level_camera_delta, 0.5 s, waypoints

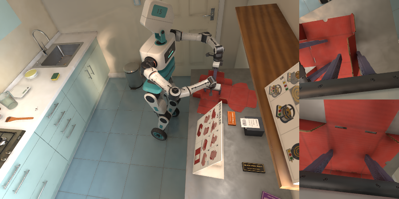R 342 1260 1152, 18 90 40, -91 0 41, 108. L 383 1170 1254, -1 100 -3, 42 3 91, 50. Base. Camera 1279, -12 73 67, 99 17 0

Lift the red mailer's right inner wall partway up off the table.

R474478449497527513460 L491455475487547499540 B500500500
